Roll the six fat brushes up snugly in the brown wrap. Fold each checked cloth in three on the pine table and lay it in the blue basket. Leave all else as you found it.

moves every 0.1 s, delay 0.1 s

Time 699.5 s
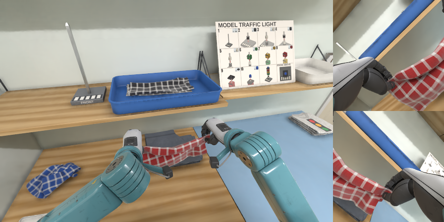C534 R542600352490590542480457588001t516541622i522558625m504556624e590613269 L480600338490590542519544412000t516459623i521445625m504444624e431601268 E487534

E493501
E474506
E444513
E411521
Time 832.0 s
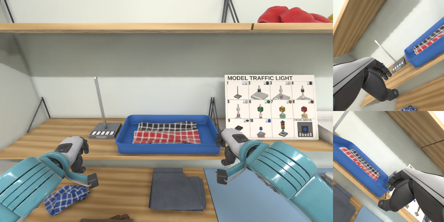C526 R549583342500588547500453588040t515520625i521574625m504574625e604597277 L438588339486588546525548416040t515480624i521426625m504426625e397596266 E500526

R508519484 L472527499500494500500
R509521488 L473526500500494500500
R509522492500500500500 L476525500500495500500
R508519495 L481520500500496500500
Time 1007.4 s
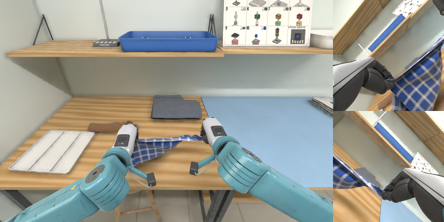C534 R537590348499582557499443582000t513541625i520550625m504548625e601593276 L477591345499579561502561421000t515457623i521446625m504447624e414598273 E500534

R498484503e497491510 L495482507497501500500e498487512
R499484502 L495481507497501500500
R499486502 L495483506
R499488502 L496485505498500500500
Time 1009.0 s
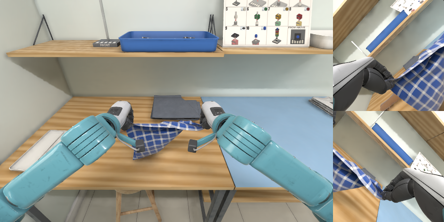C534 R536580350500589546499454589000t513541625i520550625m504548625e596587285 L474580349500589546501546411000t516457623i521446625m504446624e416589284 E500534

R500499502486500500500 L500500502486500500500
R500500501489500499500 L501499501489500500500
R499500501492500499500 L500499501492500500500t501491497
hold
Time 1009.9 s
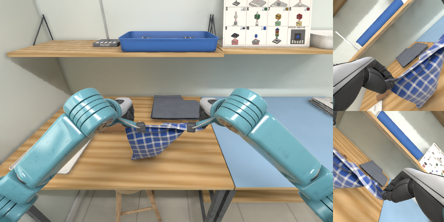C534 R535580350500596530499470596000t513541625i520550625m504549625e592583289 L474580349500596530501530404000t515457623i521446625m504446624e421585288 E500534

R501500500 L499500501t501490496
R501500501
hold
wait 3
R500499500 L500498500
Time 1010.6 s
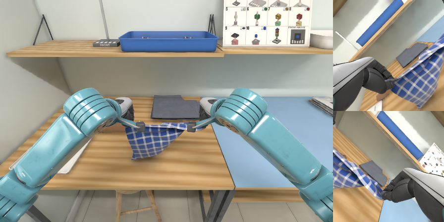C534 R535580350500596530499470596000t513541625i520550625m504549625e592583289 L474580349500596530501530404000t515457623i521446625m504446624e420585288 E500534

R500493499e497497498 L500493500e503495498
R501486499e493492495 L500486499e506491495
R500480499e492487493 L500480498e508486493
R500476499e491484494 L500476499e509483493
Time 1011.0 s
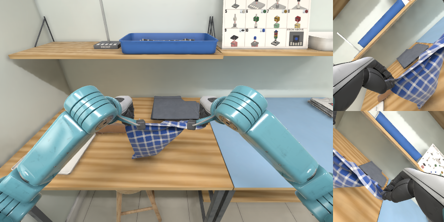C534 R535579352500595530499470595000t513541625i520550625m504549625e589586290 L474579352500596530501530404000t515457623i521446625m504446624e423588289 E500534

R500474500e491481495 L499474500e509481495
R500475500e492481495 L499475500e508481495
R501478500e494482494 L500478500501500501500e506481494
R501479500e495482494 L500479500e505480494
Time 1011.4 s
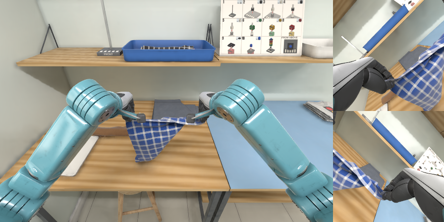C534 R536578356500596530499470596000t513541625i520550625m504549625e586587292 L474578355500595530500530405000t515457623i521446625m504446624e426588291 E500534

R500481500e496482494 L500481500500500500500e504481494
R500481500e496482494 L499481500e504481494
R500480500e496481494 L499480500e504481494
R500479500e496481494 L500479500e505480495
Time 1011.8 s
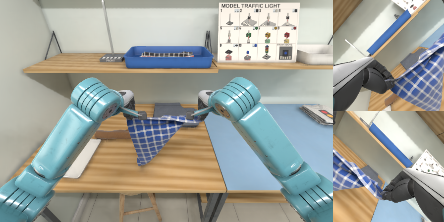C534 R535578359500596530499470596000t513541625i520550625m504549625e584588292 L474578358500595530501530405000t515457623i521446625m504446624e428589291 E500534

R501479500e495481495 L500479500e505480495
R501480501e495481495 L500480501e505481495
R500481501e495482495 L499481501e505481495
R500481500e494483495 L499481500e506482495
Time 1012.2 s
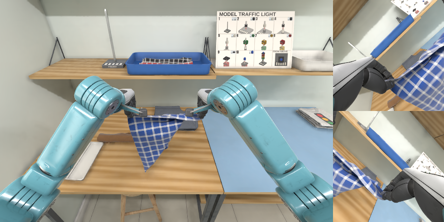C534 R535579362500596530499470596000t513541625i520550625m504549625e582589293 L474579361500595530501530405000t515457623i521446625m504446624e430590292 E500534

R500482500e494484494 L500482500e507483495
R500486501e494485493 L500486501e506485493
R501492501e494492493 L500491501e506491493
Re495499496 L500498500e505498496
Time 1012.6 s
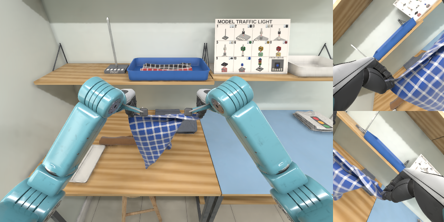C534 R535581364500596530499470596000t513541625i520550625m504549625e579590292 L474581363500595530501530405000t515457623i521446625m504446624e433591291 E500534

Le503501500
hold
L499498500500500500500
hold
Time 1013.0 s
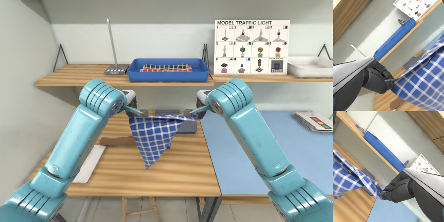C534 R536581364500596530499470596000t513541625i520550625m504549625e578590292 L474581363500595530501530405000t515457623i521446625m504446624e434592291 E500534

hold
hold
R500500500
hold
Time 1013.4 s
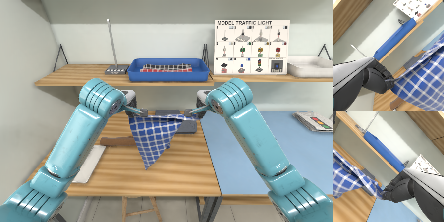C534 R536581364500596530499470596000t513541625i520550625m504549625e578590292 L474581363500595530501530405000t515457623i521446625m504446624e433592291 E500534

hold
hold
hold
hold
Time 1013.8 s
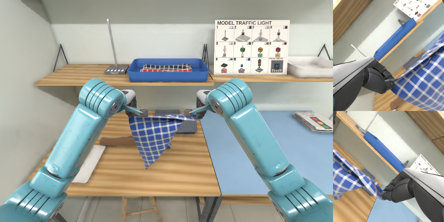C534 R535581364500596530499470596000t513541625i520550625m504549625e578590292 L474581363500595530501530405000t515457623i521446625m504446624e433592291 E500534

hold
hold
hold
hold
hold
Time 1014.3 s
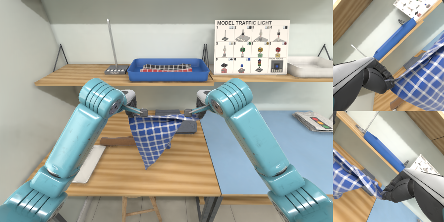C534 R535581364500596530499470596000t513541625i520550625m504549625e578590292 L474581363500595530501530405000t515457623i521446625m504446624e433592291 E500534

hold
hold
R499498500 L501501500
R497496500 L501503500e496497501
R495493500501500500500 L502505500e493496501
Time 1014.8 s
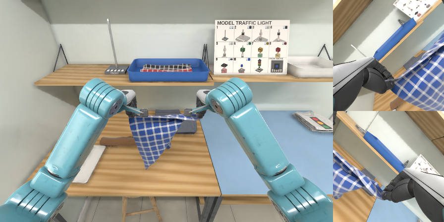C534 R535580364500596530499470596000t513541625i520550625m504549625e578590292 L474582363500596530501530405000t515457623i521446625m504446624e433591291 E500534

R492490499502500500500e501492505 L503506500e494497500
R490487499503500500500e503488507 L505507499e498500499
R490486499e501488508 L506508499
R490487499502500500500e500487508 L506509500
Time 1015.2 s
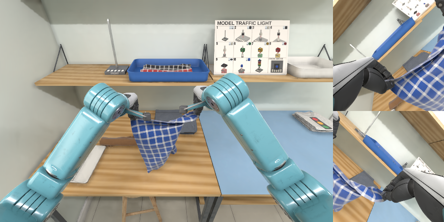C534 R531575364500594533499467594000t513541625i520550625m504549625e578586295 L476585363500595530501530405000t515457623i521446625m504446624e431592290 E500534

R489487499502500500500e501486508 L505509500
R489486499503500501500e499488507 L505509500
R489486499503500501500 L506508499
R490487500 L505507500
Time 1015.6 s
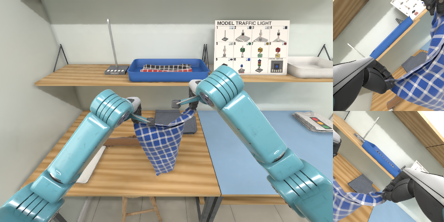C534 R527570363500593537500463593000t513541625i520550625m504549625e577581298 L478589363500595530501530405000t515457623i521446625m504446624e432593289 E500534

R492489500502500500500e498490506 L504507500
R494492499e503489505 L503506500
R497495499501500500500e504491503 L503504500
R498497500
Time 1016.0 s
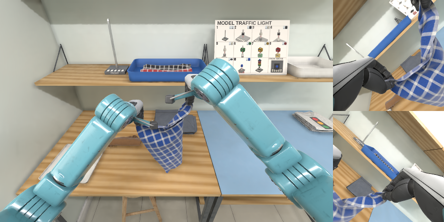C534 R524566363500592538500462592000t513541625i520550625m504549625e577577300 L480591363500595530501530405000t515457623i521446625m504446624e433594288 E500534

hold
hold
hold
hold
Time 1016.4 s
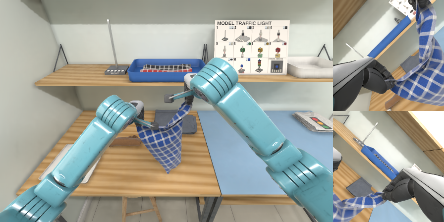C534 R524566363500592539500461592000t513541625i520550625m504549625e577577300 L480591363500595530501530405000t515457623i521446625m504446624e433595288 E500534

hold
hold
hold
hold
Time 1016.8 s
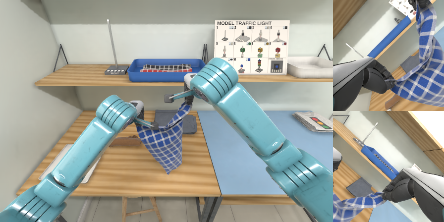C534 R524566363500592539500461592000t513541625i520550625m504549625e577577300 L480591363500595530501530405000t515457623i521446625m504446624e433594288 E500534

hold
hold
hold
hold
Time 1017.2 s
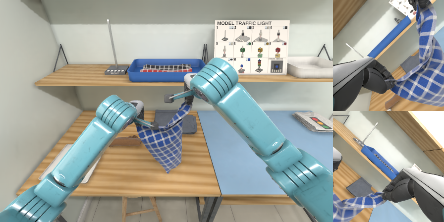C534 R524566363500592538500462592000t513541625i520550625m504549625e577577300 L480591363500595530501530405000t515457623i521446625m504446624e433594288 E500534

hold
hold
hold
hold
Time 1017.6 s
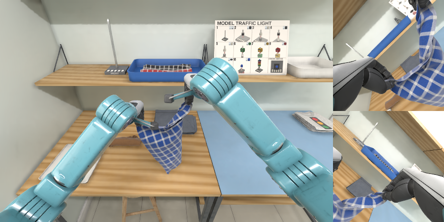C534 R524566363500592538500462592000t513541625i520550625m504549625e577577300 L480591363500595530501530405000t515457623i521446625m504446624e433594288 E500534

hold
R501502500500500501500 L500498500
R503504500500500502500 L500496500
R504506500500499504500 L500494500
R505508500500499506500 L500493500501500501500
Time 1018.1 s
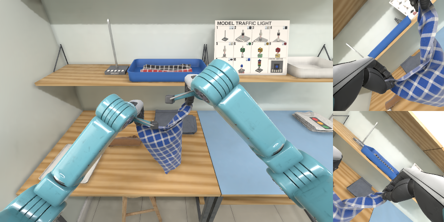C534 R524567363498592538500462592000t513541625i520550625m504549625e578579299 L480590363500595530501530405000t515457623i521446625m504446624e433594289 E500534

R507510500499499508500 L500491500502500501500
R507511500499499508500 L500489500503500500500
R507512500499499508500 L500488500
R507513500500499509500 L500489500502500500500
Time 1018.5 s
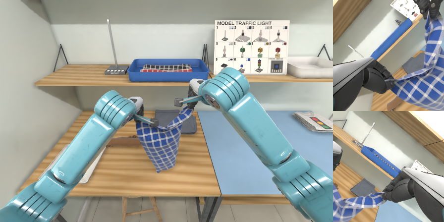C534 R526572363487592537503463593000t513541625i520550625m504549625e582584295 L480586363499595533501533405000t515457623i521446625m504446624e433592290 E500534

R508512501500499509500 L500489501502500500500
R508512501499499508500 L500489501502500500500
R506512500499499508500 L500489500502500500500
R505512500500499509500 L500489500503500500500
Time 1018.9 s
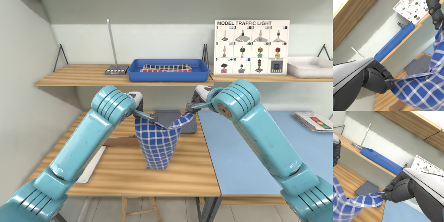C534 R529577364475590536506464593000t513541625i520550625m504549625e586590290 L480581364500594535500535406000t515457623i521446625m504446624e434591291 E500534

R504512500499499509500 L501489500e498494505
R503512500499500508500 L501489501502499500500e496491506
R501512499499500508500 L501489501502500500500e495490506
R500512499499500508500 L502489500502500500500e495491505
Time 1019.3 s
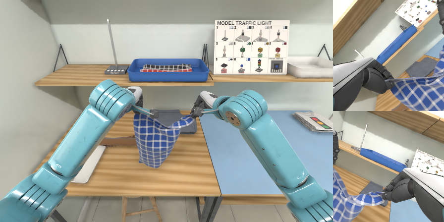C534 R530582363463586535510466594000t513541625i520550625m504549625e588595284 L480576364499592538501538408000t515457623i521446625m504446624e433587294 E500534

R498512499498501509500 L502490500503500500500e498493504
R497512499498501509500 L502490501
R495512499498501508500 L502489501502500500500
R495512499498501508500 L503489500502500500500
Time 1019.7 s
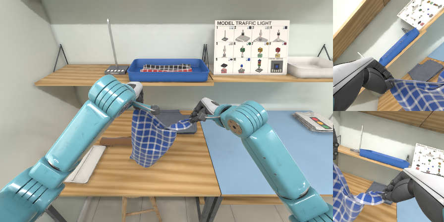C534 R529587363452581533515471594000t513541625i520550625m504549625e587600280 L481571364499591542501542409000t515457623i521446625m504446624e433585295 E500534

R495512499498501508500 L504490500502500500500
R496512499498501508500 L504490500503500500500
R496512499498501508500 L504489500e500493504
R495512498498501509500 L504489500502500500500e498490506
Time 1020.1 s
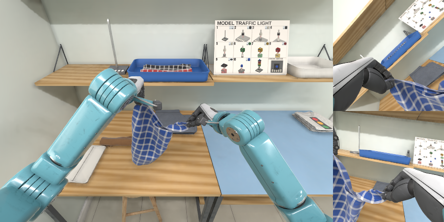C534 R526592362443576531520476595000t514540625i520550625m504549625e586604276 L483567364499589545501545411000t515457623i521446625m504446624e434583297 E500534

R495512498498501509500e498508490 L504490501502500500500e497489505
R495512499498502508500e498507490 L505490501503500500500e498490505
R496512499499502508500 L505490500
R495513499498501508500 L504490500502500500500
